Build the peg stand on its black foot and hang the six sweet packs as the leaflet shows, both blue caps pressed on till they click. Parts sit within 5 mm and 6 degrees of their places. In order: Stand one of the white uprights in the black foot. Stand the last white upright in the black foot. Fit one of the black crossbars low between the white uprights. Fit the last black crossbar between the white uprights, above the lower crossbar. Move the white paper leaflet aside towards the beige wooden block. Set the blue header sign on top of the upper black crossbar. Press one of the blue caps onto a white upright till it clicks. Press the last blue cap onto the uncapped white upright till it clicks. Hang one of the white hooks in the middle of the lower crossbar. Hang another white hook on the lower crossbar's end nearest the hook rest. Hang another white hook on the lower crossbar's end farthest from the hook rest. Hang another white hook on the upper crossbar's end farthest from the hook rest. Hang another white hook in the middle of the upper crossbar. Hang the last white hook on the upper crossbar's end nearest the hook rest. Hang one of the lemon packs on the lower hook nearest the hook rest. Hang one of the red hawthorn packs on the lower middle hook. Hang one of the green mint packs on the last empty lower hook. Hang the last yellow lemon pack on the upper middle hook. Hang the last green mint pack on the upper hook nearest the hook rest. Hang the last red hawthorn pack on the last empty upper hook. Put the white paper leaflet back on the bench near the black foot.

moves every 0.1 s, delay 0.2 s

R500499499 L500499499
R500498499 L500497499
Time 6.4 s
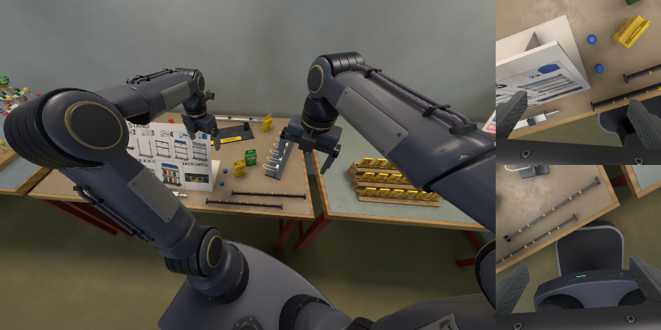C551 R539590326500600500587500451110e561534251 L461612369500600500587500451110e444536294 E529551

R501493498e500494500 L500493499e500494500
R501486498e500486499 L501486498e500486500
R500480498e500479500 L501479498e500479500
R500476499e500478501 L500475499e500478500
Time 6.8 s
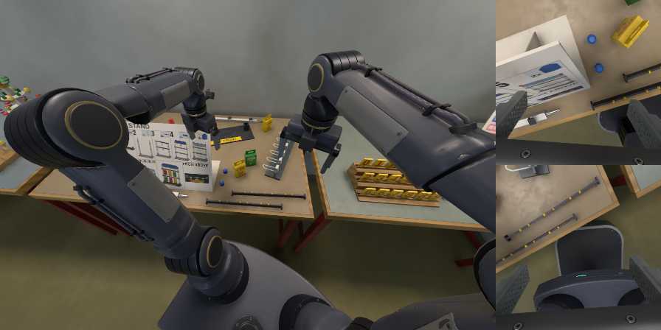C551 R539589326500600500587500451110e561534251 L461611369500600500587500451110e444537294 E529551

R501472499e500478501 L500472499e500478500
R501474499e500478500 L500474499e500478500
R500478498e500478500 L501477498e500478500
R500477498e500478500 L501477498e500478500
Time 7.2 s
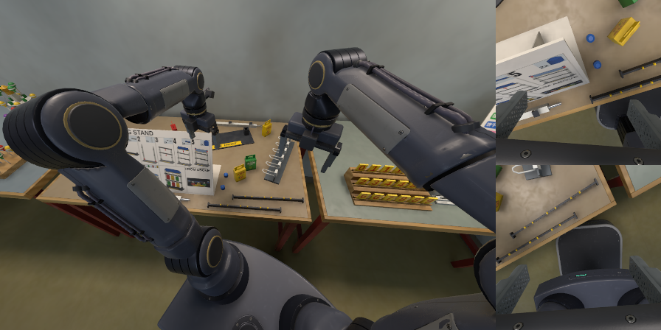C551 R539588326500600500587500451110e561535251 L461610369500600500587500451110e444537293 E529551

R500475499e500478500 L500476499e500478500
R501478499e500479500 L500478499e500479501
R501480499e500479500 L500479499e500479501
R501480498e500479500 L501479498e500479500
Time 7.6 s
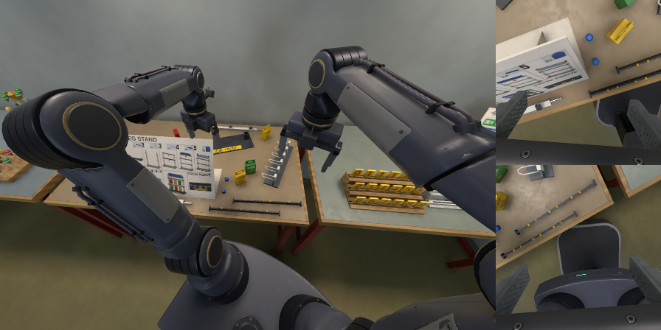C551 R539588326500600500587500451110e561535251 L461610369500600500587500451110e444537293 E529551

R500478498e500479500 L501478498e500479500
R500477498e500479500 L501477498e500479500
R500479498e500479500 L500478499e500479500
R501479499e500479500 L500478499e500478501
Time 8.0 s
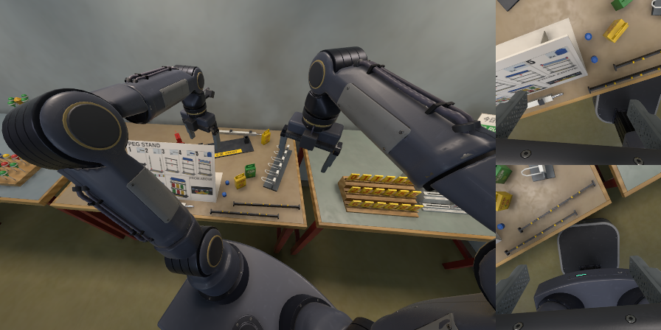C551 R539588326500600500587500451110e561535251 L461610369500600500587500451110e444537293 E529551

R501480499e500479500 L501481499e500479501
R500484499e501478500 L501484498e501479501
R500491498e501485500 L501490498e501485501
hold
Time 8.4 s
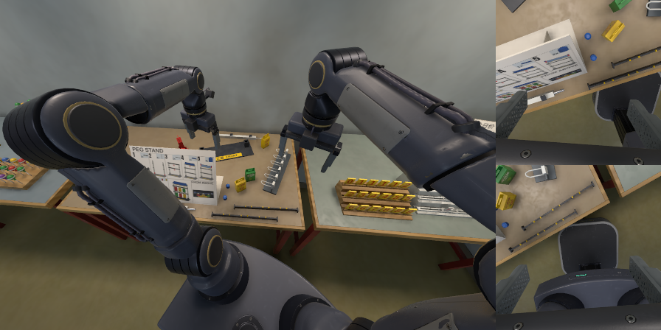C551 R539588326500600500587500451110e561534251 L461610369500600500587500451110e444536293 E529551

L500499499
hold
hold
hold
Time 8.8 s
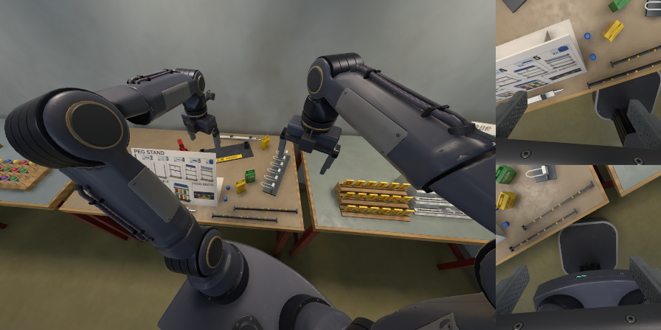C551 R539590326500600500587500451110e562534251 L461612369500600500587500451110e445536294 E529551

B500501504
B499503517
B497506535
B496509549
B496510552
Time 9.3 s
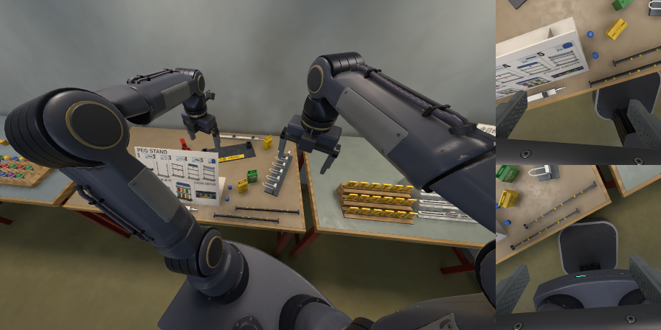C551 R539590326500600500587500451110e561534250 L461612369500600500587500451110e445536295 E529551

B497508544
B498505527
B501502513
B504502512
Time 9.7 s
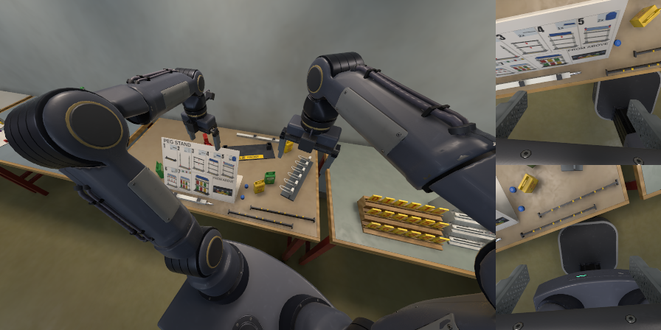C551 R539590326500600500587500451110e563534250 L461612369500600500587500451110e446536294 E529551

B508504523
B512507537
B516509548
B519511558
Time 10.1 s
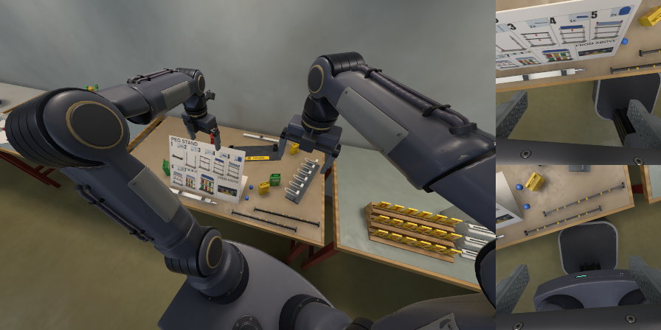C551 R539590326500600500587500451110e561534251 L461612369500600500587500451110e444536294 E529551

B522513568
B524515576
B525516578
B526516580
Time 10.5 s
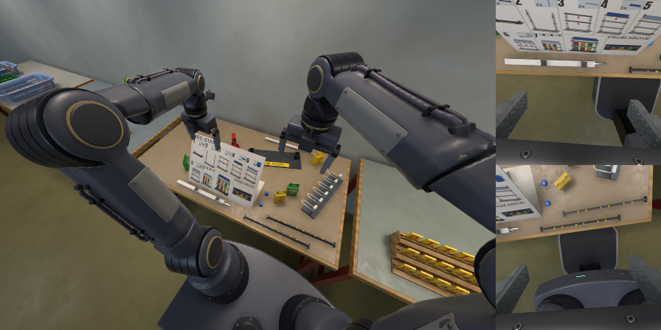C551 R539590326500600500587500451110e562534248 L461612369500600500587500451110e446536294 E529551

B526516581
B524515577
B522514571
B521512565
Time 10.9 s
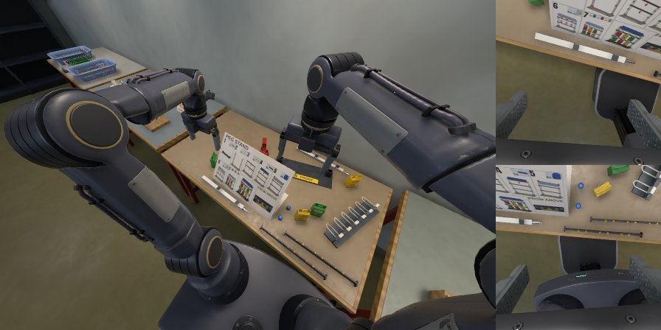C551 R539590326500600500587500451110e561534250 L461612369500600500587500451110e444536294 E529551

B518510556
B515508546
B511507535
B507504522
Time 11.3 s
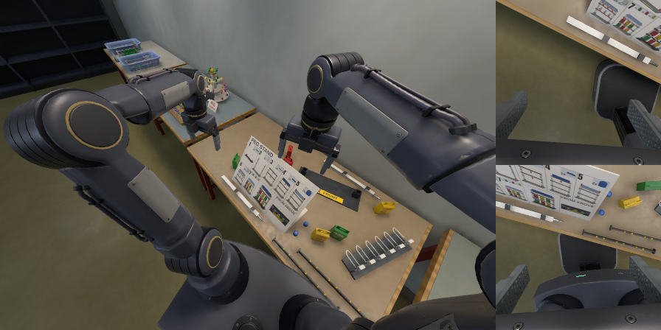C551 R539590326500600500587500451110e562534248 L461612368500600500587500451110e445536293 E529551

hold
hold
hold
hold
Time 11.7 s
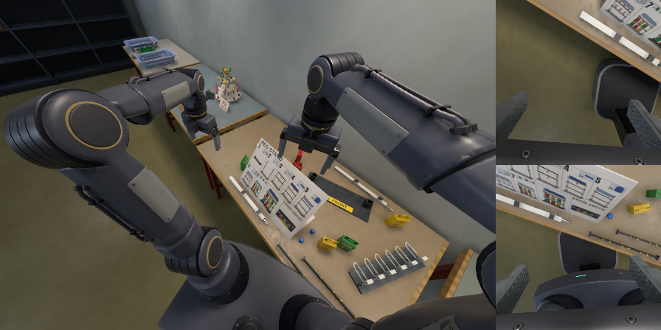C551 R539590325500600500587500451110e562534250 L461612368500600500587500451110e445536293 E529551

hold
hold
hold
hold
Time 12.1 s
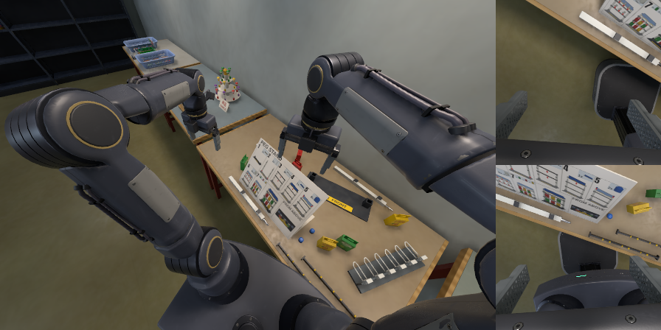C551 R539590326500600500587500451110e562534251 L461612369500600500587500451110e445536294 E529551

E490501
E465505
E432509
E407512
E400513
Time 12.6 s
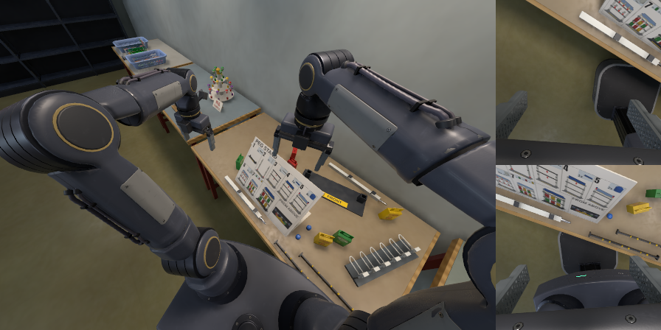C552 R533590328500600500590500457110e560533255 L452612366500600500590500457110e441535290 E525551

E415511
hold
hold
hold
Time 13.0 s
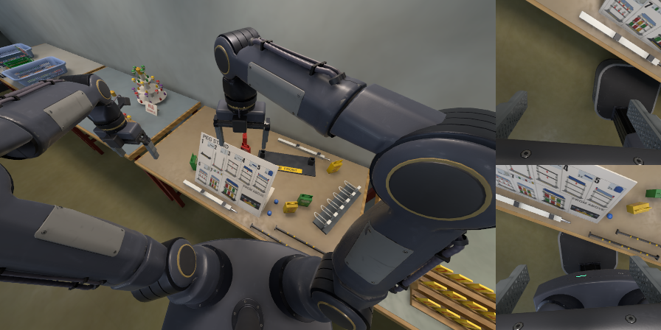C554 R498589334500600500600500491110e549533274 L409611341500600500600500491110e424535266 E505554

hold
hold
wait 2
R499507499501498501460
R495517500503495502460
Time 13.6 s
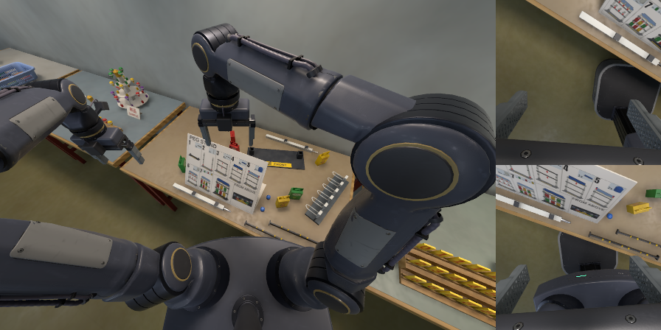C555 R489589333500600500600500500110e545532278 L399611333500600500600500500110e422534259 E500554

R490533501506490504460
R485546502508486505500
R482555502509484506460
R480559502510483507460
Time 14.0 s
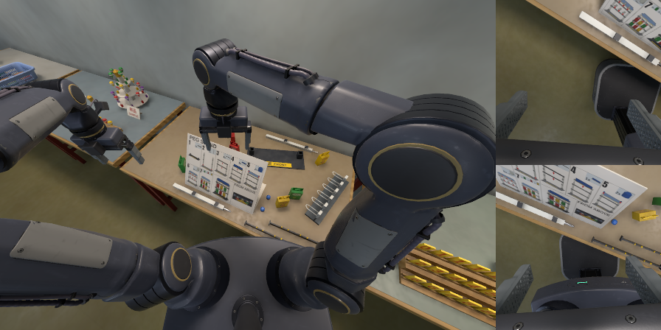C555 R486596334497600504600503507095e545532278 L399611333500600500600500500110e422534259 E500554

R480559502511482507466
R480560502511482507500
R480560502511482507500
R480559502511482507500
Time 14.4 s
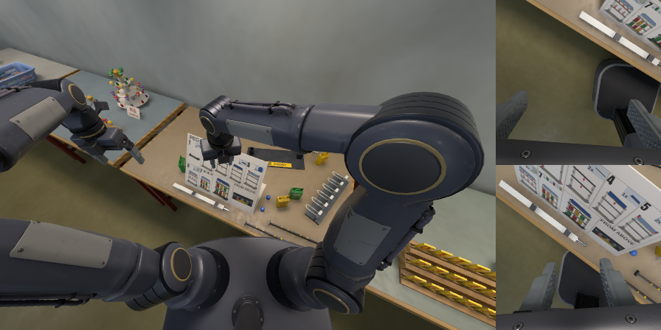C555 R479617335488598514596508528046e543533281 L399611333500600500600500500110e422534259 E500554

R479558502510482507500
R479558502510482507500
R479560502511482507500
R479561501511482507500
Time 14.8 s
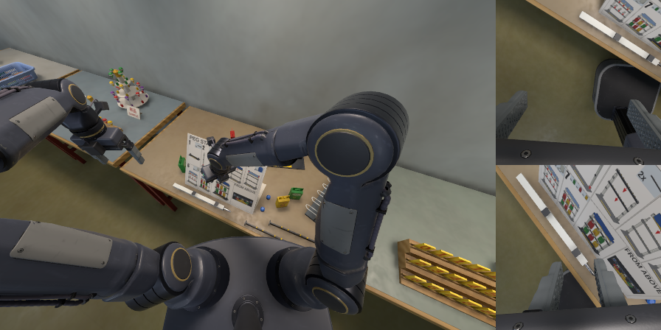C555 R469645336472593524582510556034e534538289 L399611333500600500600500500110e422534259 E500554

R479559501511482507500
R480559501510482507500
R480557501510482507500
R482551501509484507500
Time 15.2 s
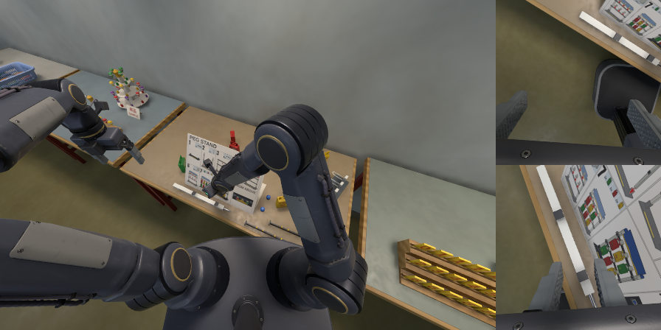C555 R460669337457586528564507576034e517551298 L400611332500600500600500500110e422534259 E500554

R487539500508488505500
R492524500505493503500
R496511500503497502500
R500504500501499501500
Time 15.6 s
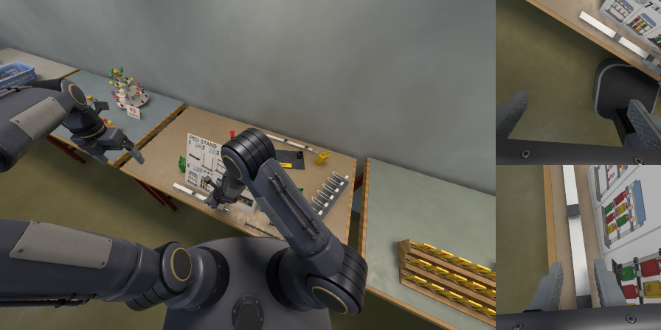C555 R453689337445579527547502588034e501570305 L400611332500600500600500500110e422534259 E500554

hold
hold
hold
hold
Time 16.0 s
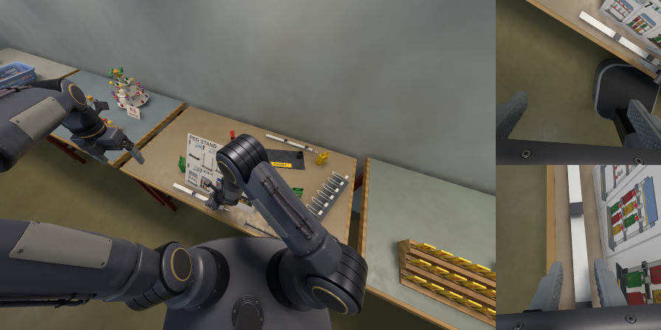C555 R452694337442576527543500590034e499573306 L400611332500600500600500500110e422534259 E500554

hold
R501498499
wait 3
R498504501
R494509504500500500497
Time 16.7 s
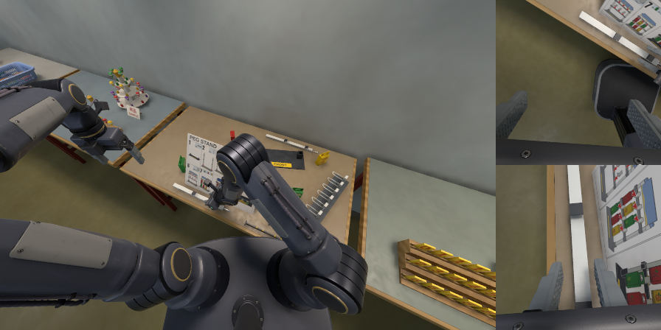C555 R452693337442576527543500590034e499573306 L400611332500600500600500500110e422534259 E500554

R489515506
R487518507
R486519506
R488516505
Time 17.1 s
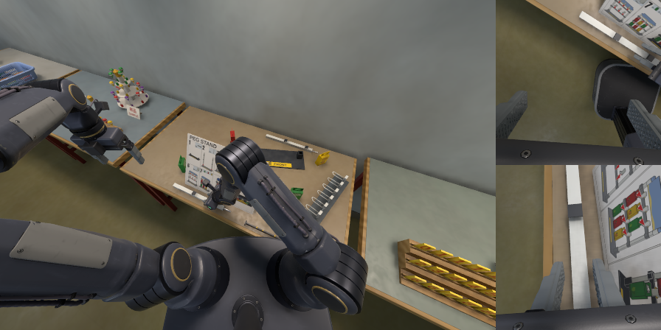C555 R448698339442577527543500590031e498577307 L400611332500600500600500500110e422534259 E500554

R491512503
R495507502
hold
R500500500
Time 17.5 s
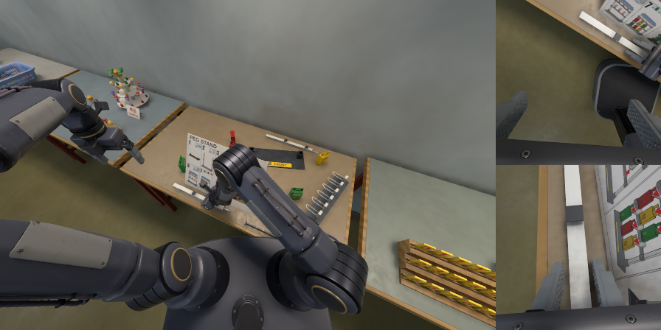C555 R444704341442577527543500590031e495584309 L400611332500600500600500500110e422534259 E500554

hold
R501499499500500500469
hold
hold
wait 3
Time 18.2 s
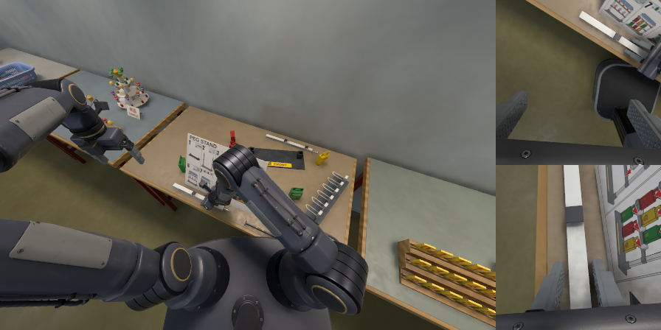C555 R443705342442577527543500590031e495585309 L400611332500600500600500500110e422534259 E500554

hold
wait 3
R500495500
R501490500
R501480500501499500500
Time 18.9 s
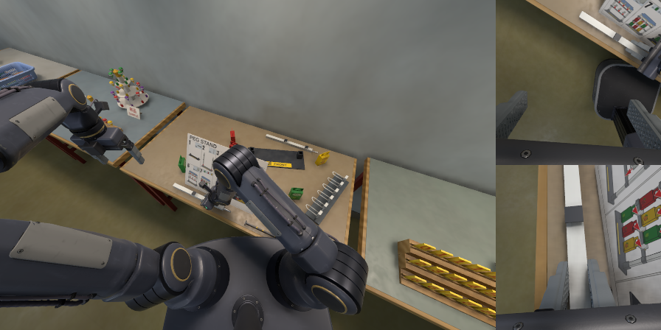C555 R443705342442577527543500590020e495585309 L400611332500600500600500500110e422534259 E500554

R504472502502499499500
R509460508504498498500
R517453513506496496500
R522447518507494495500
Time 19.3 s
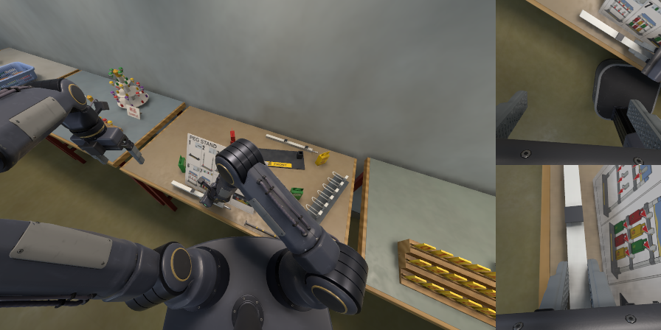C555 R444698342442577528542499591020e498579308 L400611332500600500600500500110e422534259 E500554

R525445521508494494500
R526443523509493494500
R526443522509493493500
R526443522509493493500
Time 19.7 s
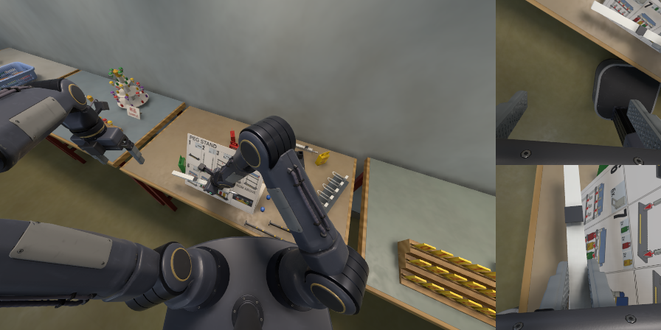C555 R452678349446578531535487593020e512562308 L400611332500600500600500500110e422534259 E500554

R526441524510493493500
R524443524510492492500
R522443525511491491500
R520442527512490489500
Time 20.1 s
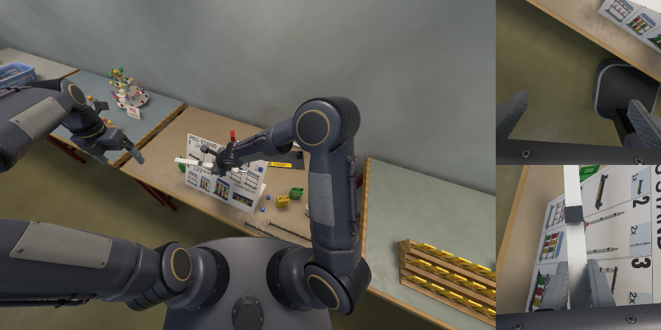C555 R464651360452580537521470593020e537551309 L400610332500600500600500500110e422534259 E500554

R518443527512489487500
R515443528513488485500
R514443530514487484500
R512445531514485483500
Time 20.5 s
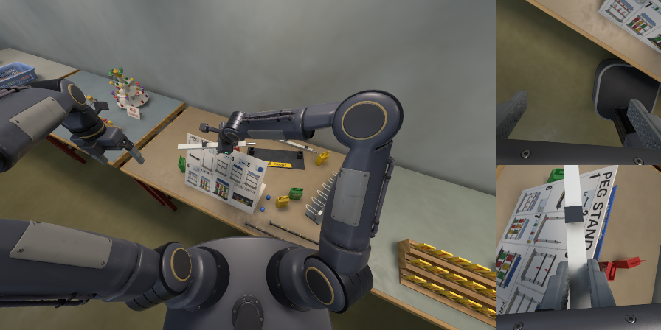C555 R472628371460581543500453588020e554548308 L399611332500600500600500500110e422534259 E500554

R512447532514485481500
R512457531514485480500
R513467530514485480500
R517482530513484479500
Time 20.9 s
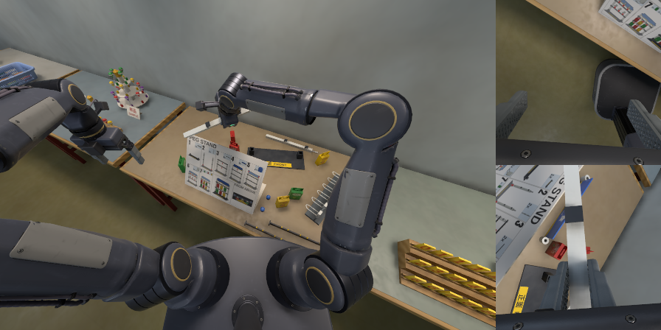C555 R477606385472581552468441575020e556548307 L399611332500600500600500500110e422534259 E500554

R520493530512484478500e496509511
R523509528511485478500e498511512
R524520527510486478500
R527534525508487477500
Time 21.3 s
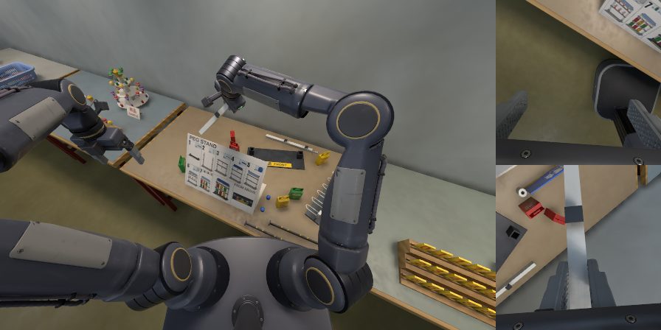C555 R482600396483579559439444556020e553550311 L399611332500600500600500500110e422534259 E500554

R529544525508486476500
R530550524507486477500
R529551524507487477500
R529549523507488478500
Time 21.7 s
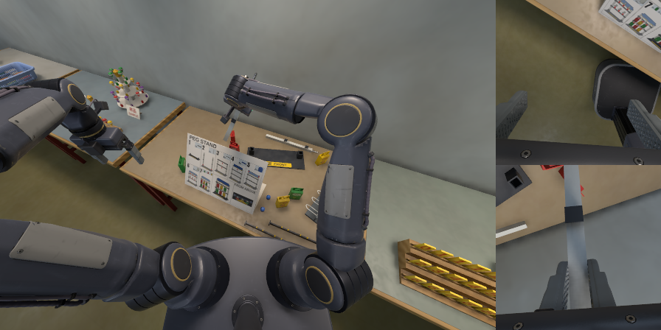C555 R493613407496574567414463536020e552555315 L399610332500600500600500500110e422534259 E500554

R526546520506488479500
R520533515505491484500
R513521509503495490500
R506509503502498496500
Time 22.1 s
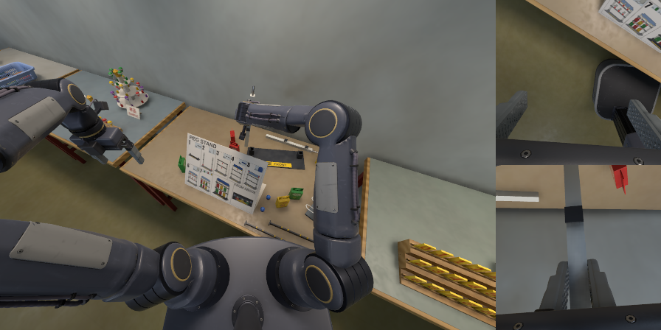C555 R505636418507567574401494514020e549562321 L399610332500600500600500500110e422534259 E500554

R503502500
R501499499500500500500
hold
hold
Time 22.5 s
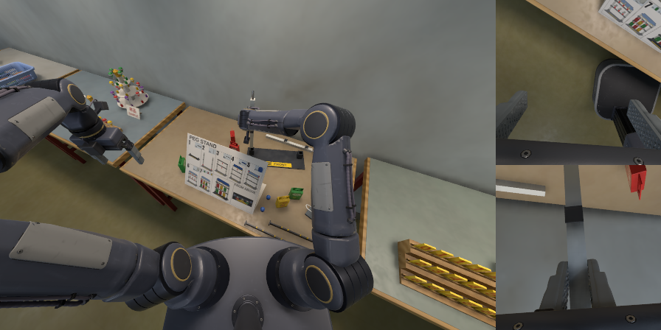C555 R507640420509564576401500511020e547564323 L399610332500600500600500500110e422534259 E500554

R501501499
R502503499501499500500e503504503
R503507499
R504510499
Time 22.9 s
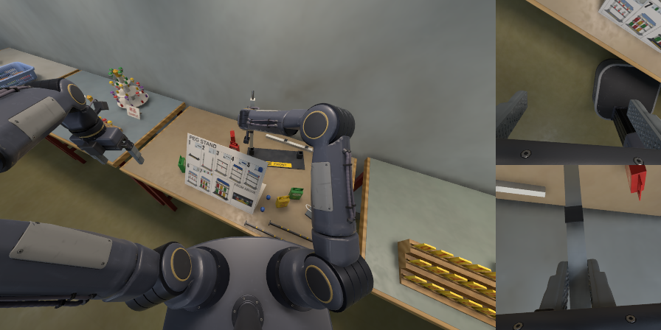C555 R507640420509565576401500511020e547565323 L399610332500600500600500500110e422534259 E500554

R504511499
R502511499
R501513499
R501515499
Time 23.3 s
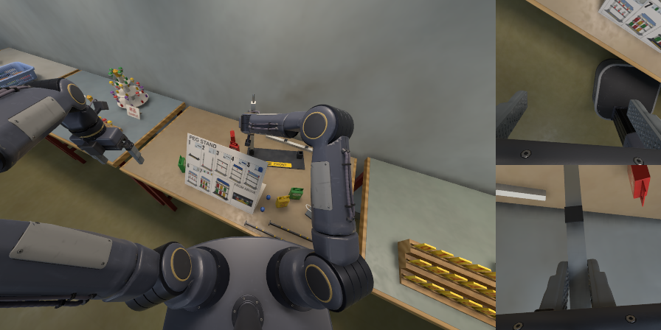C555 R508644420508564576401500511020e548566324 L399610332500600500600500500110e422534259 E500554

R501518499
R501518499
R501515499
R501510499
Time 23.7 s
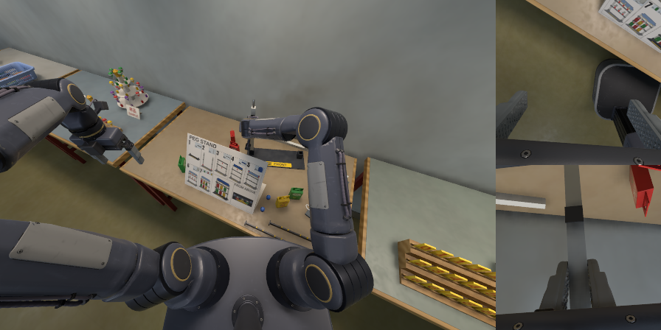C555 R508651420508564576401500511020e547569326 L399610332500600500600500500110e422534259 E500554

R501505498
hold
hold
R501498499
